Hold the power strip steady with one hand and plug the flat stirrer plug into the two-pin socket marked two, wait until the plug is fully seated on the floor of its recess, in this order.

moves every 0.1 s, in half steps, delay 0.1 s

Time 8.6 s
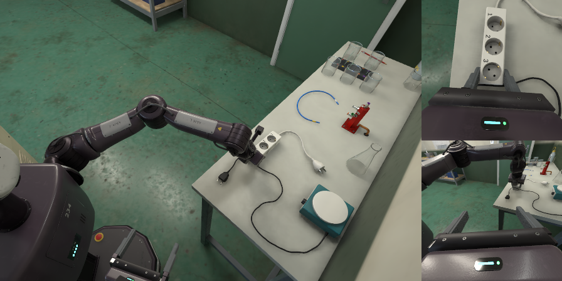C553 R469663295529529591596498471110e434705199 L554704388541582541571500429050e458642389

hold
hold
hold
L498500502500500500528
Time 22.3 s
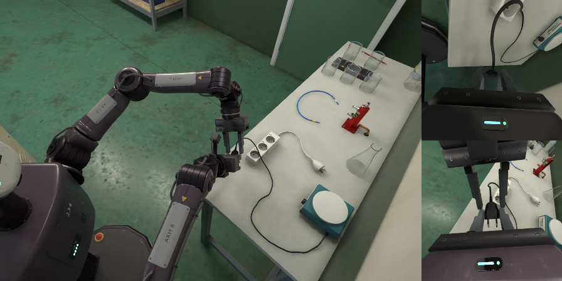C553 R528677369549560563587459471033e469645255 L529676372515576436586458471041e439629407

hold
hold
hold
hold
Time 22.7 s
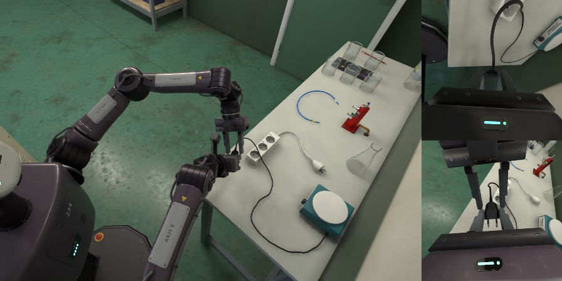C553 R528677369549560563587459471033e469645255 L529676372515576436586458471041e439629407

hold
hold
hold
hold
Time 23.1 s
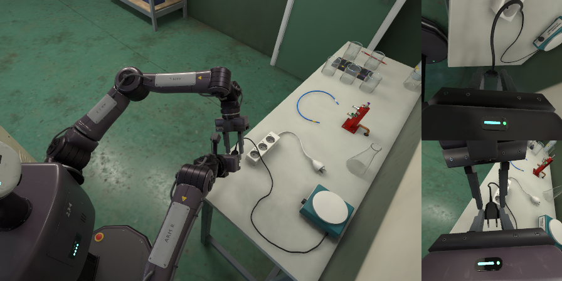C553 R528677369549560563587459471033e469645255 L529676372515576436586458471041e439629407

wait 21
L498500502500500500515
L500500504500500500507
hold
hold
hold
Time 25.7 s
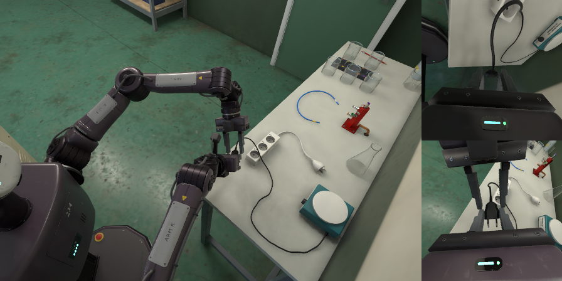C553 R528677369550560562586459471034e469645256 L529677373515575436586458471049e440629407

hold
hold
L496500498
hold
hold
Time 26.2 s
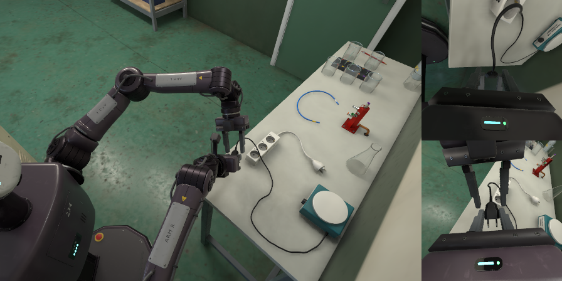C553 R528677369550560563586459471034e469645255 L529677373515575436586458471048e440629406

hold
L496498498500500500460
L496498498500500500460
L498498498500500500460
hold
L497498496500500500468
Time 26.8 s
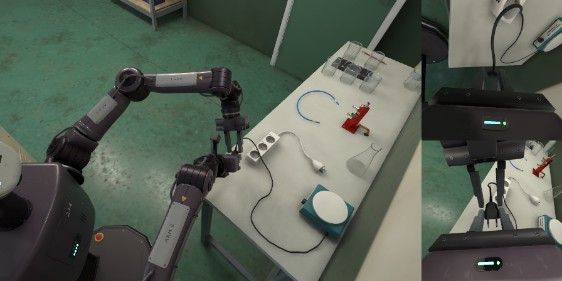C553 R528677369550560563586459471034e469645255 L529677373515575436586458471028e440629406

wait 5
R498498498500500500520
hold
L496500498
hold
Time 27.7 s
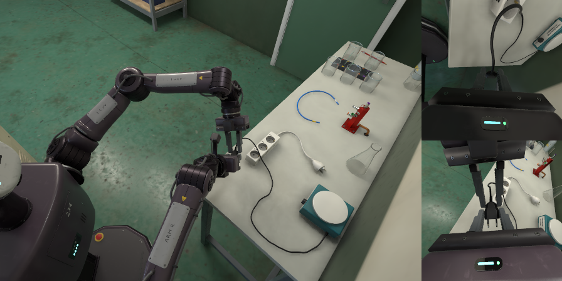C553 R528677369549560563587459471034e469645255 L529677373515575436586458471026e440629406

hold
hold
hold
hold
R483482478502502500524
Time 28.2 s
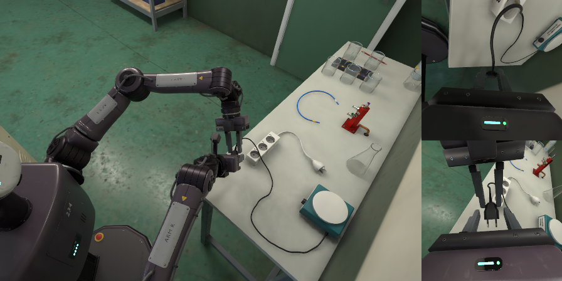C553 R528677369550560563586459471054e469645255 L529677373515575436586459471026e440629406

R469470458504504500500 L498498500502502496500
R467480445514510500500 L511500505510508483500
R472502446524516503500 L527504513520514468500
R498524469532520506500 L535508523527518461500
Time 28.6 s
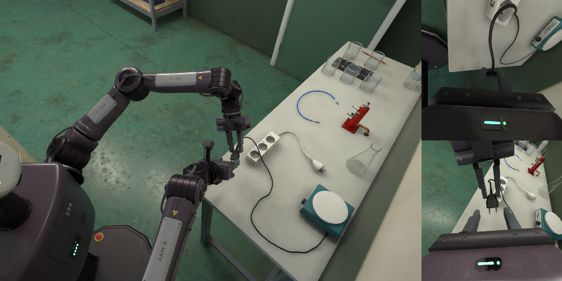C553 R522673360553556564585462463054e469646246 L531677375519577439581453465026e440629407

R524540503536522504500 L541506527532520458500
R543546530536520504500 L543508530534522458500
R551542545536518504500 L541506527535522458500
R552536549532516504500 L539504525539522461500
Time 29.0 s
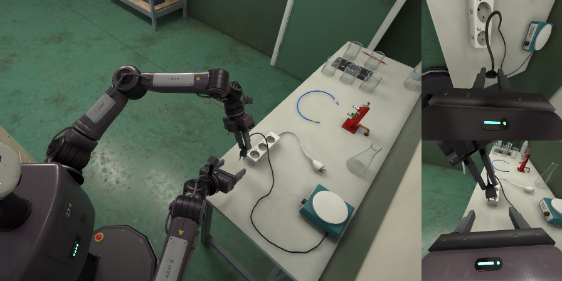C553 R529682363561541568579478442078e471658240 L541680381535582454556443440026e438628408

R550530551528514503500 L539504527541522463500e504506500
R545524546526510503500 L541504525543522465500e512514500
R539520541522508501500 L541506527544522469500e511510495
R534516534518506500500 L539504527546522471500e511506491
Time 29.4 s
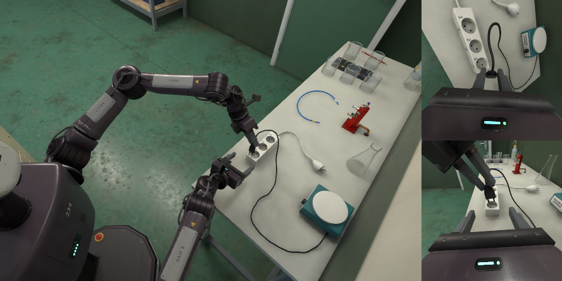C553 R540689373567529569573494432078e470668250 L550681387551582473529454416026e437629409

R525510527514504502500 L537502527548522474500e513508492
R512504514 L535500525545520475500e515508492
R502500502502500498500 L533500522543518479500e515510492
L526502517536514484500e515510492
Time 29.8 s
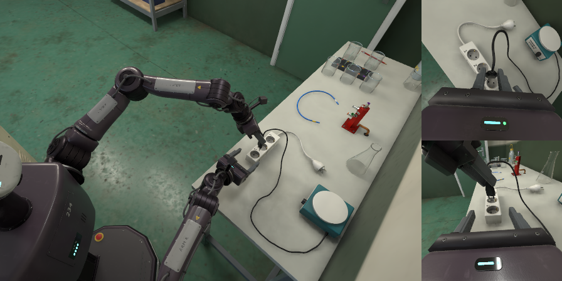C553 R545691379568524569571500430078e469672258 L559682394563577492507483402026e439630408

L519500512528510489500
L509498507515506494500
hold
hold
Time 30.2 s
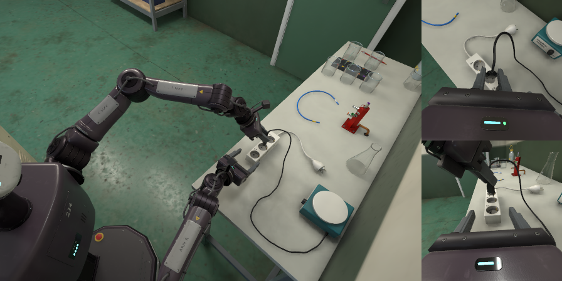C553 R545691379568524569571500430078e469672258 L563682396568573500500500400026e440631407

L496498498500500500500
hold
hold
R509514509
R521530523
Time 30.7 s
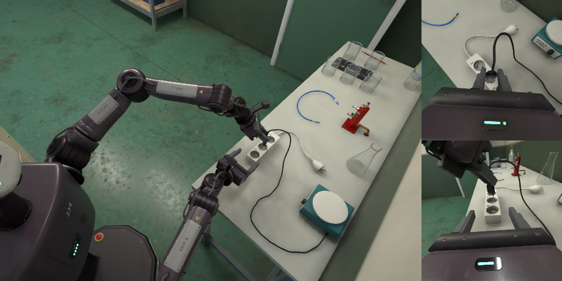C553 R545692379568524569571500430078e469672258 L563683396568573500500500400026e440631407

R523534527
R520530521
R514524514
R511518509
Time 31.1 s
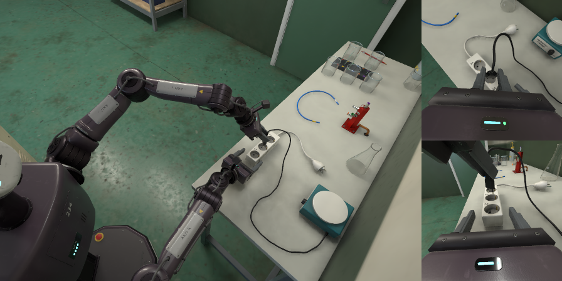C553 R551700385568524569571500430078e466674268 L563683396568573500500500400026e440631407

R505508505
hold
hold
R497496496500500502500
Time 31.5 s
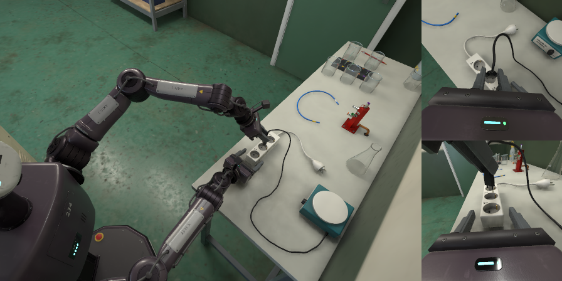C553 R552701386568524569571500430078e464675273 L563683396568573500500500400026e440631407

hold
R496496498
hold
hold
R496498498502500500460
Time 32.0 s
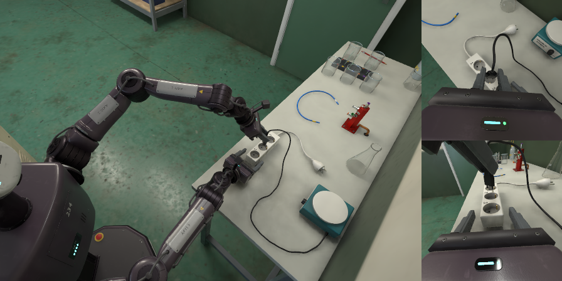C553 R552701386568525569571500430078e464675273 L563683396568573500500500400026e440631407

R496498498502500500460
R496498498500500498460
R496496498500500498460
R496496498500500500460
